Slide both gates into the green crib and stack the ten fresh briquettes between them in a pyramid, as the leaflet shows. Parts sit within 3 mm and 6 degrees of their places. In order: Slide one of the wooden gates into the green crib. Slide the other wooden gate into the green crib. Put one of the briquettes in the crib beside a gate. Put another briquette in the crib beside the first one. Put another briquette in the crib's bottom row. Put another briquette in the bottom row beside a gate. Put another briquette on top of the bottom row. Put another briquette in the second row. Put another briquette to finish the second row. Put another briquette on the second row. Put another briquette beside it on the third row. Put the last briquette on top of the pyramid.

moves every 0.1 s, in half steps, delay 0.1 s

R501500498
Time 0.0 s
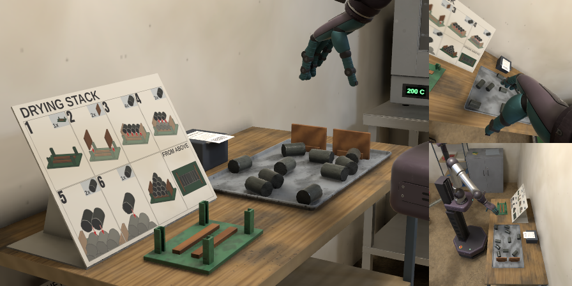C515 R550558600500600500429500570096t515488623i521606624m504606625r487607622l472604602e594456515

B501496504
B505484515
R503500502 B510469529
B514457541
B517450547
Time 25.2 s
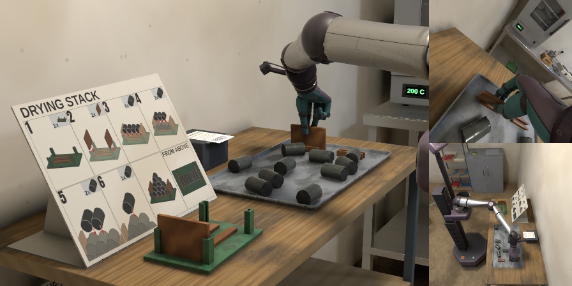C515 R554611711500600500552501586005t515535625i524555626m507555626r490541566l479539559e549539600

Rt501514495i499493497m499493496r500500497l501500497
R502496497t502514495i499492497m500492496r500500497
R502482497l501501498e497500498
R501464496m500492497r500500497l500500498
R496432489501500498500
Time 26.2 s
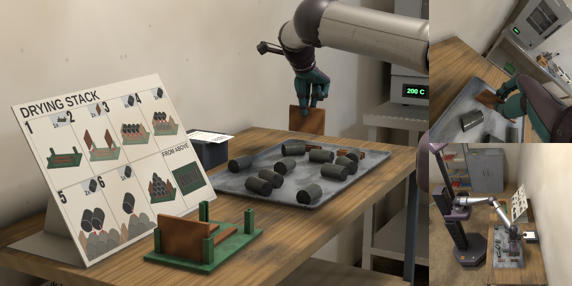C515 R550595702500600500551500586003t515537624i524555625m507555626r490540558l479540553e540526587

R449488365e437470376
R448494362498500496500r500502499l500501499
R448496362
R448498362498498496500
R448498362497498498500
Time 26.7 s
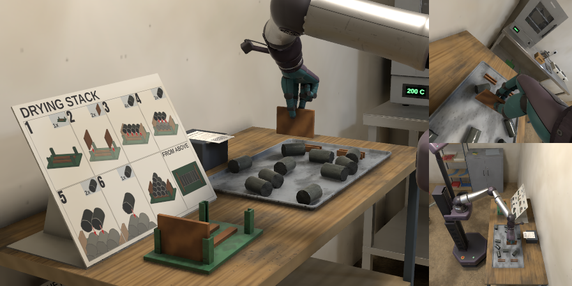C515 R539593675502600499551500586003t515537624i524555625m507555626r490543556l478541551e529520562

R448498362497498498500e479490371
R448498362e485498371
R447496364497498498500e492502371
R449496365
R449496365498500496500
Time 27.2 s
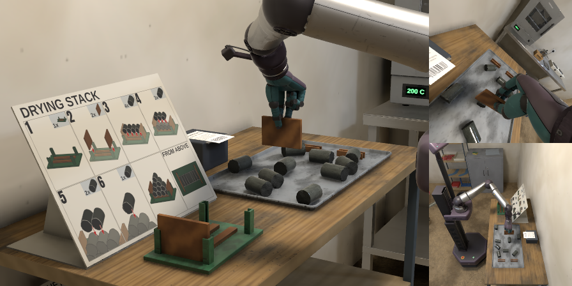C515 R529593647504600498549500587003t515537624i524555625m507555626r490543556l478541551e526519535

R449498365498500496500
R450498363
R450498363497498498500e524508389
R450498366497498498500
R450498366497498498500
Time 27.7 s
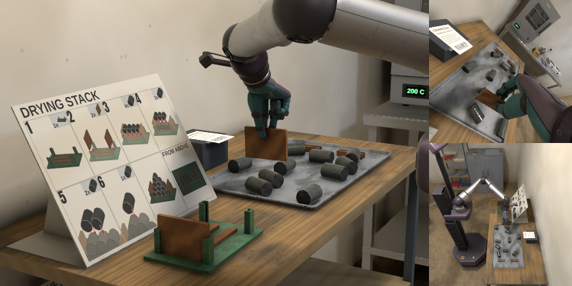C515 R518592620506600497549500587003t515537624i524555625m507555626r490543556l478541551e530520511

R450498366
R449496365497498498500e540512411
R449496365
R449496365497498498500
R451498369
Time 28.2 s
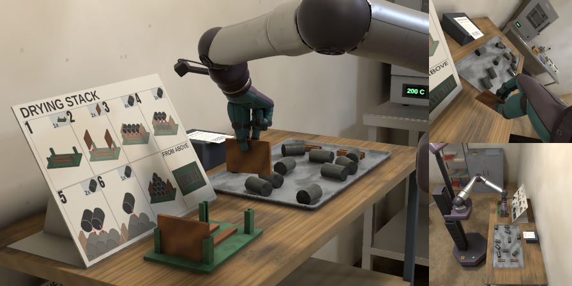C515 R507592592507600496548500588003t515537624i524555625m507555626r490543556l478541551e539522493

R453500379498500496500
R460504392e528516456
R469510414
R477514436498498499500
R487516462
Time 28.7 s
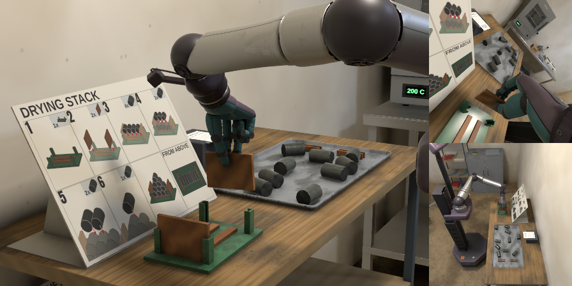C515 R499593570509599496548499588003t515537624i524555625m507555626r490543556l478541551e544524484

R493512479
Rm499491496
hold
R503500500
hold
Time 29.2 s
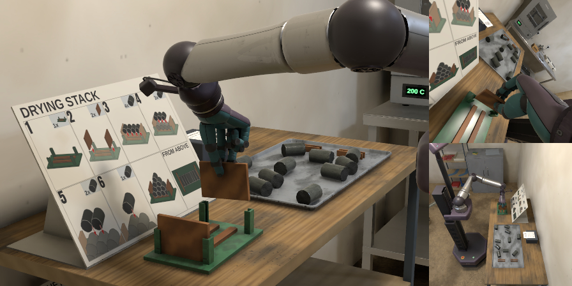C515 R497595566510599495547500588003t516536624i524555625m507554626r490543556l478541551e545525483

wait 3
R505500504
hold
hold
R503498502
hold
hold
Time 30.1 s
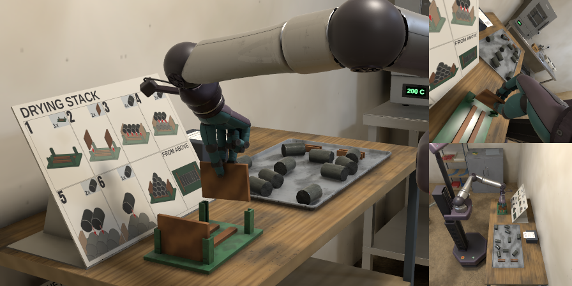C515 R497595566510599495547500588003t516536624i524555625m507554626r490543556l478541551e545525483

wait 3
R503502500498500499500
R503504500
R504506501497498498500
R504506501
R504510501
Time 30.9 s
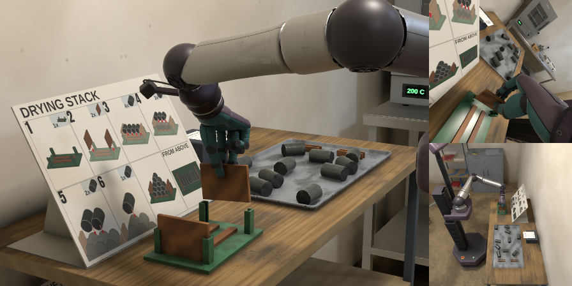C515 R497596566511599494546500589003t516536624i524555625m507554626r490543556l478541551e544525484

R502514501
R498514503
R495512503
R499510502502500504500
R506512499504500511500
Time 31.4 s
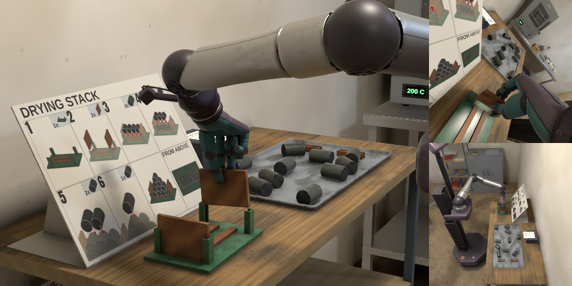C515 R497599567511599494546500589003t516536624i524555625m507554626r490543556l478541551e543526485

R511518496506500515500
R512524494506500515500
R511532496507500511500
R510536497505500507500e508530483
R507538498
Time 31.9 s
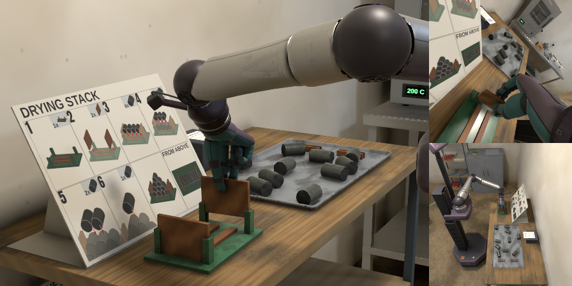C515 R498604566503600498546500589003t516536624i524555625m507554626r490543556l478541551e546529480

R506532499
R504524501
R503516502
R502508501
hold
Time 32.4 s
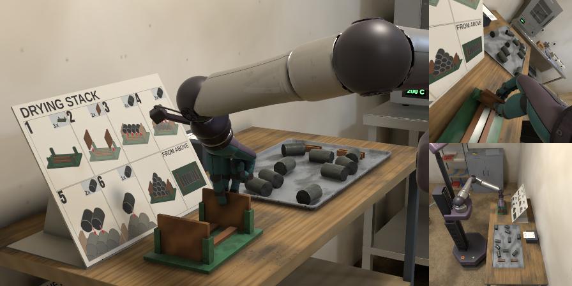C515 R498609566502600499546500589003t516536624i524555625m507554626r490543556l478541551e546532480

R503500500i499494498m499491495
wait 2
Rt501507498i499497499m499495498
Rt499500500i499500500m499500500
Rt500498500i500502500m500502500
Rt500496500i500504500m500504500
Rt500490499i501512499m501513499r500499502l500499501
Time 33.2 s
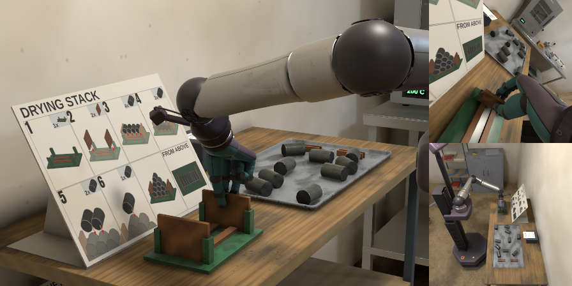C515 R498610566502600499546500589008t516534624i524557626m507556626r490543556l478541551e546532480

Rt500478500i500521500m500524500r500497503l501497503
Rt500470500i500528500m500527500r500498506l501498505
Rt500478500i499524500m499524500
Rr500500503
Rr500500502l500501503
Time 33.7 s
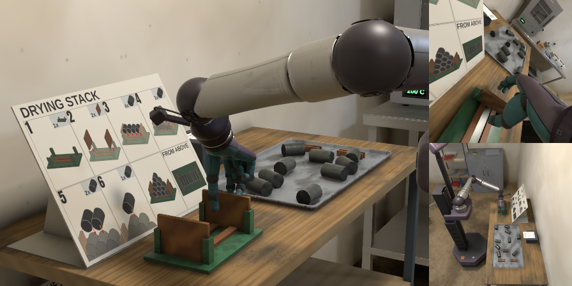C515 R498610566502600499546500589071t515504624i524589625m507590626r490540562l479539556e546532480

Rm500501500r500500502
Rr500500502l500500502
R502490501r500500502l500500501
R502478501r500500502l500500501
R503458502499496502500l500500501
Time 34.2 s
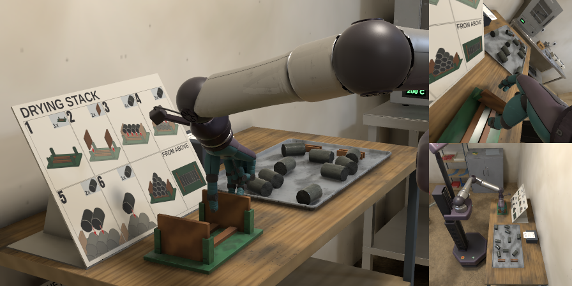C515 R498608566502600499546500589073t515503624i524591625m506591625r490540565l478540559e546532480

R505438504500488503500
R511432519500476503500
R519442541502466504500e519452495
R526464564502458504500e510456503
R530486578502454504500
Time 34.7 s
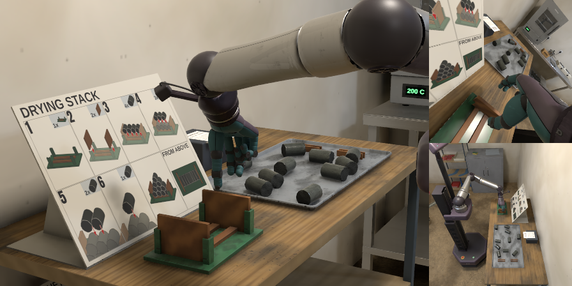C515 R500598571500600499531501595073t515503624i524591625m506591625r490540566l478540559e549523479

R533500584503452505500
R536510587503454505500
R536512587501454506500
R536514587501452506500
R535514589501452506500
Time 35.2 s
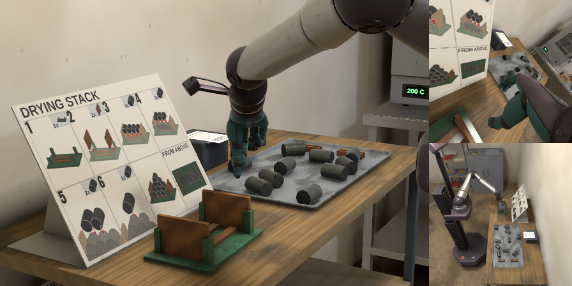C515 R506599588498600498498502600073t515503624i524591625m506591625r490540566l478540559e546508491

R536514587501454506500
R534512583501458506500
R530510575501460506500
R526506567501464506500
R523502564502464507500
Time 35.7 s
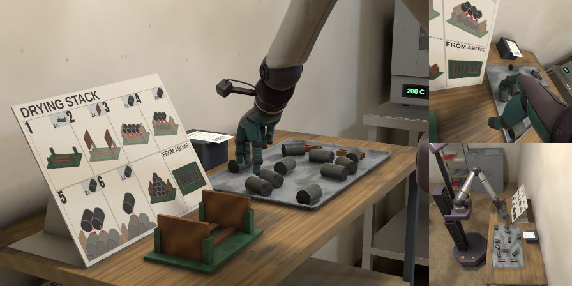C515 R512603604496600496468502595073t515503624i524591625m506591625r490540566l478540559e548482531

R522502563502466507500e577448696
R520504565501466506500e579472677
R518512561499466507500e577490660
R519518556498468506500e576504649
R516522544498472506500
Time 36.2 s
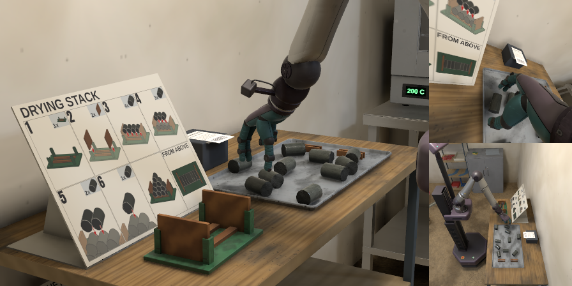C515 R516606617494600496447500585073t515503624i524591625m506591625r490540566l478540559e562476567

R514522531499478504500
R508520519
R504516508
hold
hold
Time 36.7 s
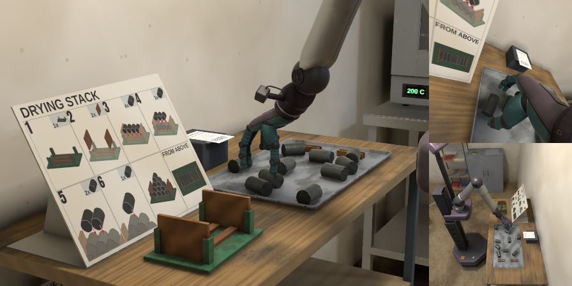C515 R517610621493600495439500579073t515503624i524591625m506591625r490540566l478540559e568478579

hold
R503500500
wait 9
R501510498t500506500i500494500m500495500
R501522498
R501538498498500499500t499506500i500494500m500495500
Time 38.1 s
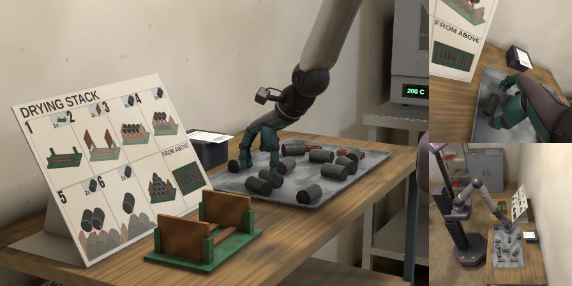C515 R517611621493600494439500579065t516507624i524586625m506587625r490540566l478540559e567480580

R500548500t499505500i500495500m500495500
R501544498t500505500i500495500m500495500
R500534500t500505500i500495500m500495500
Rt500504500i500495500m500495500
R503510500t500499500i500500501m500495500
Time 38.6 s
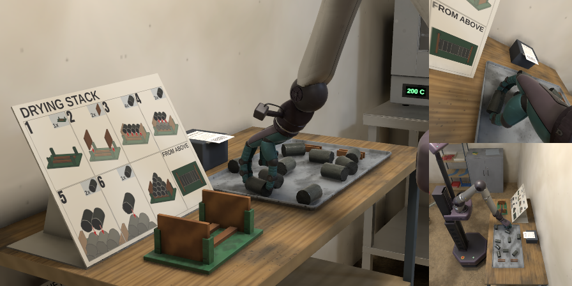C515 R517619621493600494439501579053t515512624i524580625m506580626r490540566l478540559e564485584

Rt500502500i500499500m500499500
Rt500508499i500497499m500498499r500500499l501500499
Rt501515499i499493499m500496499r500500497l501500497
R503496500t501516498m500494498
R503484500i499492500m500492499r500500497
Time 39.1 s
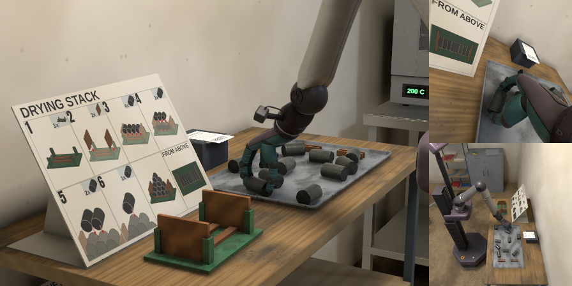C515 R517620621493600494439501579051t515514624i523580625m507580625r490540563l479540557e564485585

R501466498r500500497l501500498
R500436497500498503500i500491499l501500498
R499410489499496502500r500500497l500500498
R487400464496490505500r500500497l500500498
R475406435495486506500
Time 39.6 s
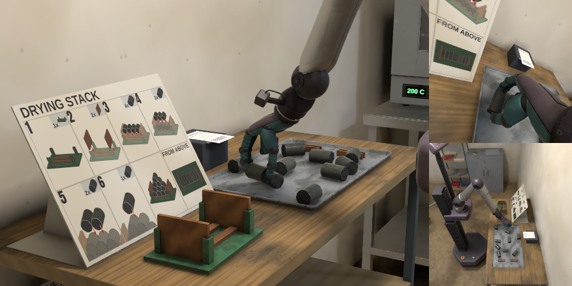C515 R516607619492599493437500578050t515514624i524579625m507579626r490540559l479540554e570477579

R463432405494484508500t501515498i499493499r500501498l500501498
R455458386494482508500
R451478375491482508500
R449488371491482508500r499501499l500501499
R448490369491482508500
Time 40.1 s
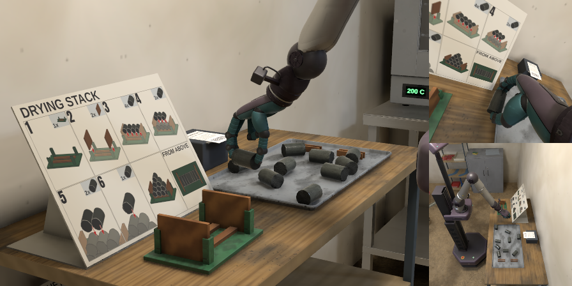C515 R507598597488598487428500570050t515514624i524579625m507579626r490541557l478541552e573470568

R449490368491482508500
R451490369491482508500r500501499
R451490369491480508500
R449490371489480507500
R449490371489482507500
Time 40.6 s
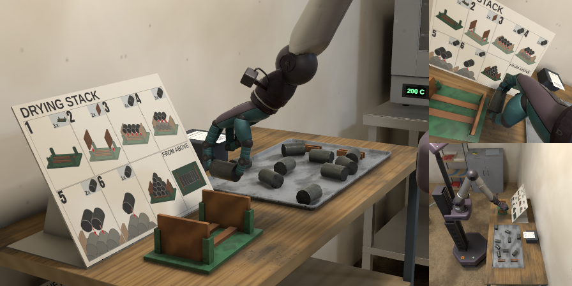C515 R496596570485597480420500560050t515514624i524579625m507579626r490542556l478542551e569469560

R449490371489482507500
R451492372491482505500
R454496384492484507500
R460502399493486505500
R471512424493490505500
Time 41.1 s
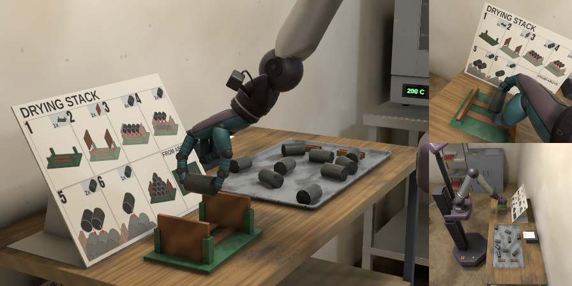C515 R486596545484595472413500550050t515514624i524579625m507579626r490542556l478542551e563471552

R481516447495492503500
R491518470
R497514485
hold
hold
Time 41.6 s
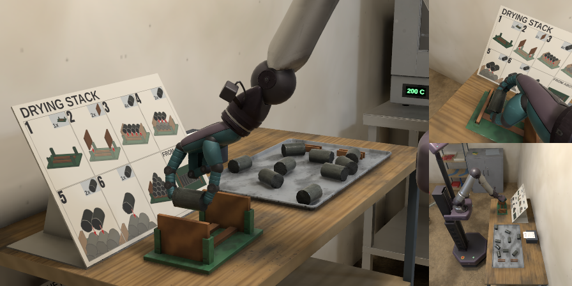C515 R483599538484594469412500547050t515514624i524579625m507579626r490542556l478542551e559474551

hold
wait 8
R504510501
R504526501
R503552500
R501572498
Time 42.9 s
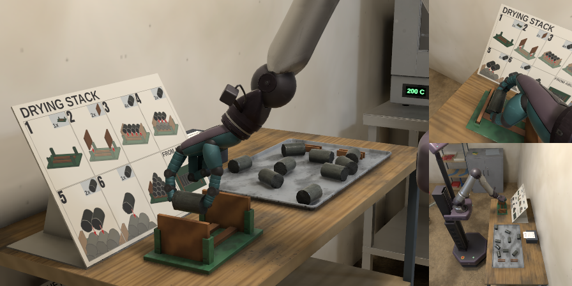C515 R484601538484594469412500547050t515514624i524579625m507579626r490542556l478542551e556476552

R502576497
R502568497
R502550497
R501532498
R503516500
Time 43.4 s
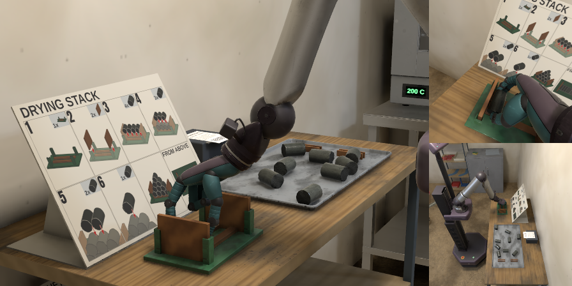C515 R483615537484594469412501547050t515514624i524579625m507579626r490542556l478542551e547486556

R503506500
hold
hold
Rt501512499i500494500m499494499
Rt500504500i500498500m500498500
Rt500499500i500501500m500501500
